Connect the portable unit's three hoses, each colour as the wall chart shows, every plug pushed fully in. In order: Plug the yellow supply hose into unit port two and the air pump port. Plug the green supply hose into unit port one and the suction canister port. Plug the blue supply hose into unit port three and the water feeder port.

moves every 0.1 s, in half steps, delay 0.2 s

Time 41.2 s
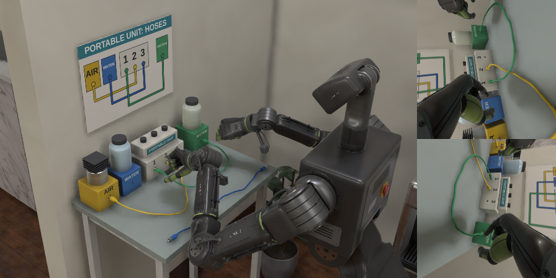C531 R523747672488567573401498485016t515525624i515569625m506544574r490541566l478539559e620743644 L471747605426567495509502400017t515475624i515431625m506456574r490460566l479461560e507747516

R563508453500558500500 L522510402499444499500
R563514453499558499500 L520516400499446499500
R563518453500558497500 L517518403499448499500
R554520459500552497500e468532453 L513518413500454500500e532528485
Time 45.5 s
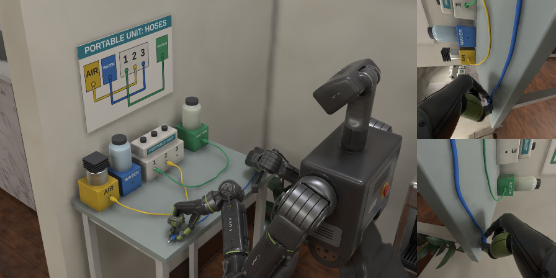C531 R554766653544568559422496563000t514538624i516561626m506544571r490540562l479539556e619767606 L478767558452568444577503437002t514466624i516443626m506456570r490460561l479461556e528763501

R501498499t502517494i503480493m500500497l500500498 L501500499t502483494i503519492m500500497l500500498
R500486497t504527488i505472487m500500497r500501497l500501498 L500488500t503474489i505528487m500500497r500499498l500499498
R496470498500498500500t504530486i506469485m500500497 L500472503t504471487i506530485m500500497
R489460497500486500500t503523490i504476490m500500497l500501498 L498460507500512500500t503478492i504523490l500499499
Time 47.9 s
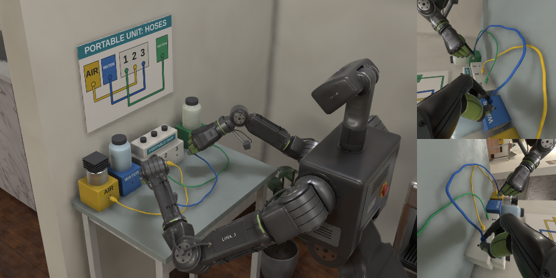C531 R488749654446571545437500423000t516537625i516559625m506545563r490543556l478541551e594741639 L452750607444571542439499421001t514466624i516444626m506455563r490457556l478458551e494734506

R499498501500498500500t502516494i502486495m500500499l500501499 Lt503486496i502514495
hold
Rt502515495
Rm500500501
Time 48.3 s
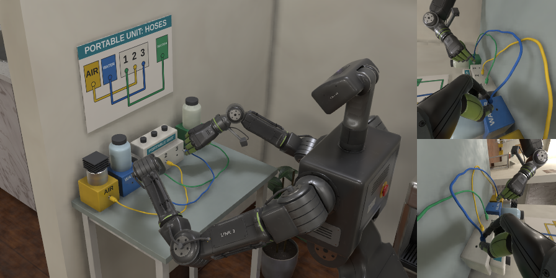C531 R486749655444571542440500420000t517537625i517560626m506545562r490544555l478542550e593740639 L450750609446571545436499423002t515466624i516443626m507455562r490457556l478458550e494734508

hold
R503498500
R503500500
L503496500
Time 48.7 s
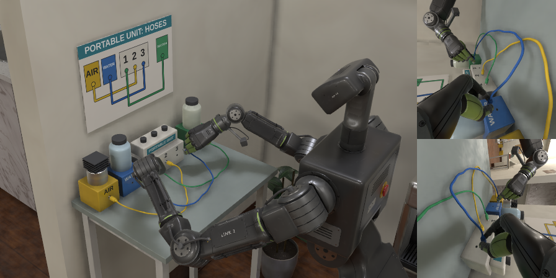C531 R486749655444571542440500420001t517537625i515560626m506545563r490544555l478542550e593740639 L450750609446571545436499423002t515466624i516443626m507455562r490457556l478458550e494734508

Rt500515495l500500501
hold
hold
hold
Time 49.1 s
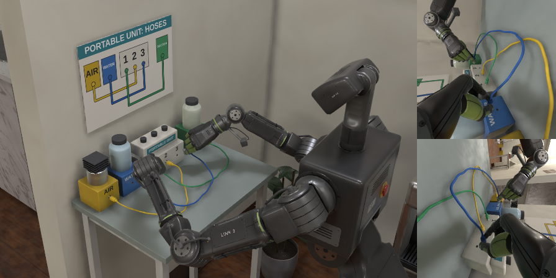C531 R486749655444571542440500420001t516537625i515560626m506545563r490544555l478542551e593740639 L450750609446571545436499423002t515466624i516443626m507455562r490457556l478458550e494734508

hold
hold
R500506500 L500508500
R497516500501500501500 L497518500
R494522503t500514495i502486495 L496522501501500501500t502487495i502513495m500500501l501500501
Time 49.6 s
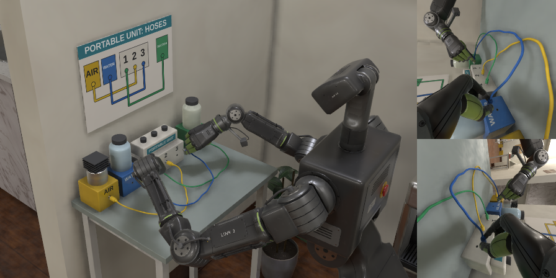C531 R486750655444571542440500420001t516537625i515560626m506545563r490544555l477542551e593740639 L450751609445571545436499423002t515466624i516443626m507455562r490457556l478458550e494734508

R493524504503500503500t500513495i502487495 L494524503t502488496
R493524504503500503500i502487496 L491524505501502501500i502512496
R490520504503500503500t501513496 L490520507
R488512505 L490512507501500501500
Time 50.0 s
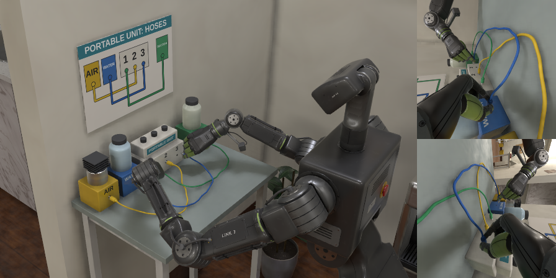C531 R484755656443570543440500420001t515537624i516560625m506545563r490544555l477542551e593742637 L448756610445570545435499424003t515466624i516443626m507455563r490457556l478458551e495735509

R491506505t501512496 L493506507
R494500505 L494500505
R494498505i502487496 L494498505
R494496505 L493498504t502489497
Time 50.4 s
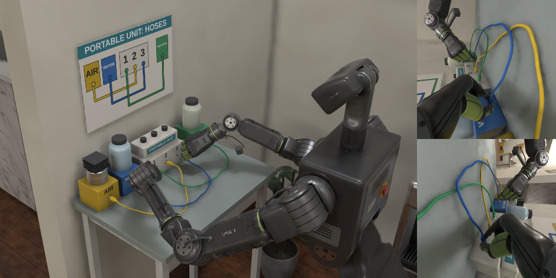C531 R482758657442569543440500420001t515537625i515560626m506545563r490544555l477542551e591741637 L446759612445570546435499424003t515466624i516443626m507455563r490457556l478458551e495735511

R494498505 L494496505
R493496507 L494496505
R493496507 L491496505t501486496i502514495
Rt500514495i503485494 Lt500484495i503516494
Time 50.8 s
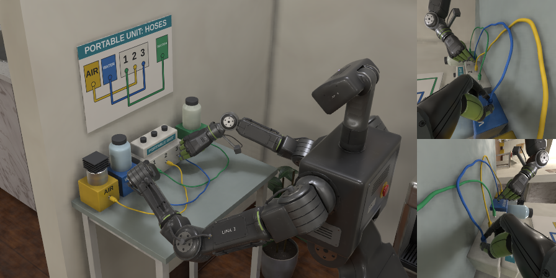C531 R480758659442569543440500420001t515537624i515560626m506545563r490544555l477542551e589740637 L445758613445570546435499424003t516466624i516443626m507455563r490457556l478458551e495734513

Rt500516494i503482493 Lt500482493i503519492
Rt500519493i503481492 Lt500480492i504521491
Rt500522492i503479492 Lt500478491i504523490
R498498504t501525490i505476490 L496498501t501477491i505524489
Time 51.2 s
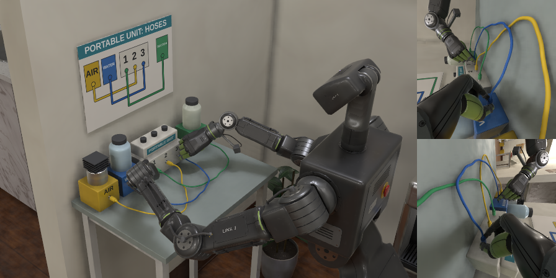C531 R480758659442569543440500420001t515537624i516559625m506545563r490544555l477542551e589739636 L444758613445570546435499424002t517466624i516443626m507455563r490457556l478458551e495733514

R497498506 L494500503t500477491
R493500507i505475489 L493500504
R491500508 L488498505
R491498511 L487498506
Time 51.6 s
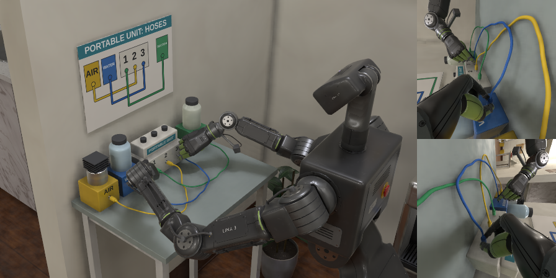C531 R480758659442569543440500420000t515537624i515560625m506545563r490544555l477542551e588739636 L444759613445570546435499424002t517465624i516443626m507455563r490457556l478458551e495733515

R490498512 L487498506
R490500512 L484498506
R488500514 L483500508
R488498514t499524490 L484500509
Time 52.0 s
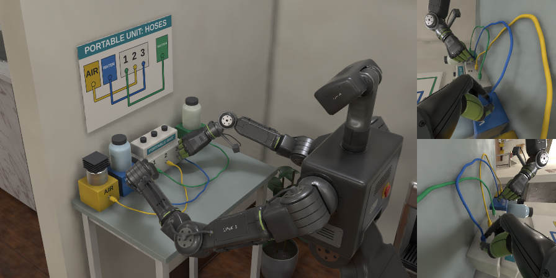C531 R479758660442569543441500420000t516537624i516559625m506545563r490544555l477542551e587738636 L443758614445570546435499424002t517465624i516443626m507455563r490457556l478458551e495732516

R491498511
Lt498477491
hold
hold
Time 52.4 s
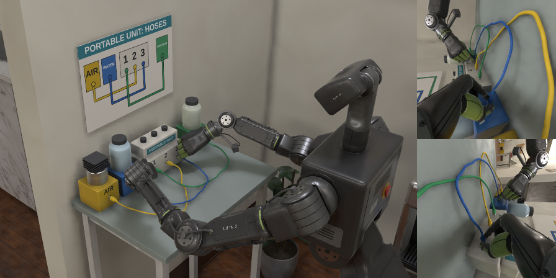C531 R479758660442570543441500419000t516537624i516559625m506545563r490544555l477542551e586738636 L443759614446570546435499424002t517465624i516443626m507455563r490457556l478458551e495732517

R494498508 L491498502
R497498506 L496498501
R500498503 L499498501
R503498500 L501498499
R504498499 L504498496
R506496495 L507498496
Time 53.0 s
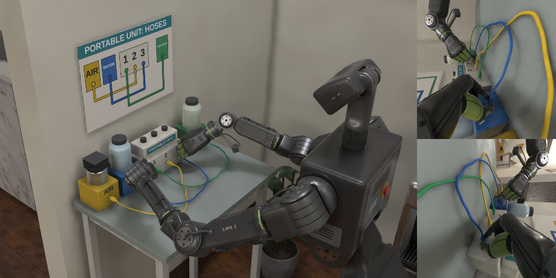C531 R479758660442569543441500420000t515537624i516559625m506545563r490544555l477542551e588739637 L443759614445570546435499424002t516466624i516443626m507455563r490457556l478458551e495733515

hold
Lt498484494i503518493
Lt497490497i502512496
L506496497
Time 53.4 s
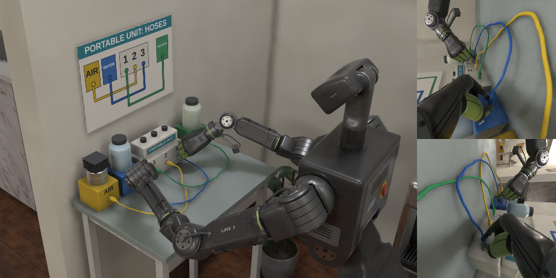C531 R479758660442569543440500420000t514537624i516559625m506545563r490544555l477542551e589739637 L443759614445570546436499423002t515466624i516443626m507455563r490457556l478458551e495733514

Lt498487496i502514495
R503496497 L503496497t499488496i502512496
R503498500t500518493i504481493 L501496499t500490497i502509497
Rt500506498i501493498 Lt500497499i501503499
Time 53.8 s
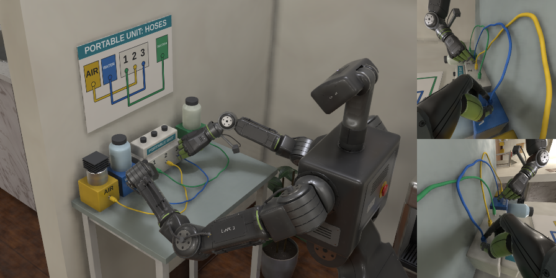C531 R479758660442569543440500420000t514537624i516559625m506545563r490544555l477542551e589739637 L444759613445570546436499424003t514467624i516444626m507455563r490457556l478458551e495733514

R501498499t500499500i499501500 L501496499t500501500i500499500
R501498499t500497500i498503500 Lt500503500i499497500
Rt500495500i499505500 Lt500505500i499495500
Rt501488499i500510499m500498503r500498504l501498503 Lt501510500i499488499m500502503r500502503l500502504
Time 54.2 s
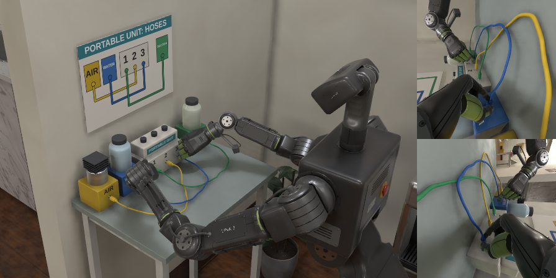C531 R479758660442569543440500420003t514536625i515561626m506545563r490544555l477542551e588739637 L444759613445570546435499424005t514468624i516442626m507455563r490457556l478458551e495733514

Rt501490500i500506500m500499504r500497506l501497504 Lt501506500i499491499m500501503r500501503l500501503
Rt501494500i500502500m500499507r500498507l501499503 Lt501502500m500501507r500502506l501502506
Rm500500506l501498503 Li500499500m500500504l501501504
Rm500501504r500499504l501498503 Ll500500503
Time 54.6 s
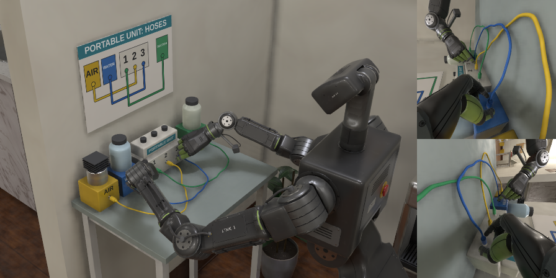C531 R479758660442569543440500420016t515525624i515570626m506544566r490541560l478540554e588739637 L444759613445570546435499424017t514476624i515432625m507456565r490458559l478460554e495733514

R503496497t501495500i500505500m500500502r500499503 L503496497t500505500i500495500m500500502r500500502l500500502
R506486495i500506500m500500502r500500502l500500502 L507486493r500500502l500500502
R513474491500502500500t500495500r500500501 L512476489500498500500m500500502r500500502
R523460484500512500500m500500502 L522462483500488500500m500500504r500500502
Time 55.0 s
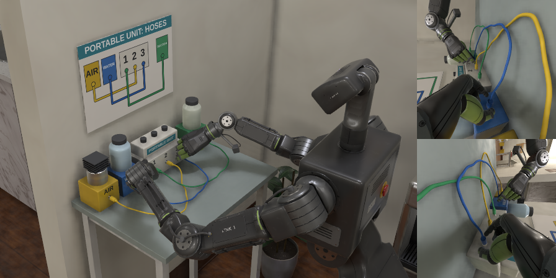C531 R479758660442569543440500420020t515522624i515571626m507544571r490540565l479538557e589739637 L444758613445570546436499424020t515477624i515429625m507456570r490459563l478461558e495733514

R532450476500524500500m500500502l500501501 L532450476500476500500
R545440467500534500500e522520494 L543438461500466500500
R559434460500540500500e518522487 L550432451500460500500
R567434461500542500500e512520486 L555434445500458500500
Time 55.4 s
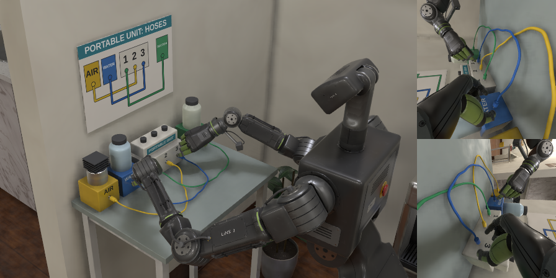C531 R485749656448569550431500428025t515519624i515574626m507544574r490540566l478539559e593742637 L448749609440570539445499416024t515480624i515426625m507457574r490459566l478461559e494735506

R567440464500540500500e505514487 L554442443500460500500
R557454470501532499500e499510490 L542456451500468500500
R542468478501522499500 L530468465500478500500
R525484488 L517484480499488499500
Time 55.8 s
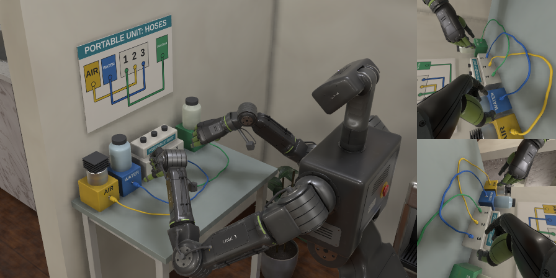C531 R499736648464569563413499451025t515519624i515575626m507544574r490540566l478539559e596746634 L459736596431569520472499404024t515480624i515426625m507457574r490459566l478461559e495737500

R510494496499504499500
hold
R500498500
hold
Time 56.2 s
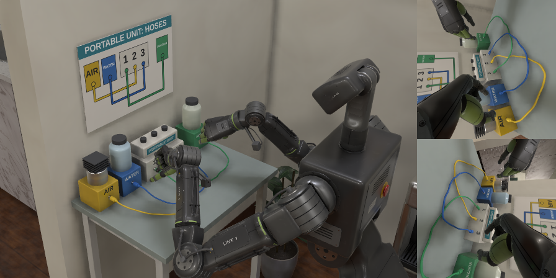C531 R504733646469569565409500457025t515519624i515575626m507544574r490540566l478539559e595746634 L462734592430570515479499402024t515480624i515426625m507457574r490459566l478461559e495737500

hold
hold
R500496497
hold
R501498499
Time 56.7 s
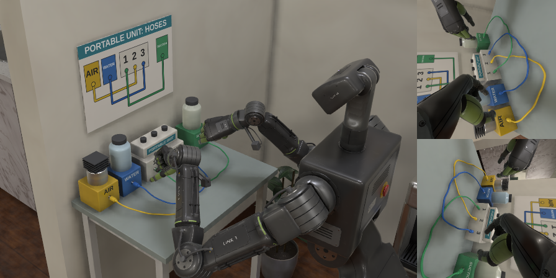C531 R504733646469569565410500457025t515519624i515575626m507544574r490540566l478539559e595746634 L462734592430570514479499402024t515480624i515426625m507457574r490459566l478461559e495737500

hold
hold
hold
hold
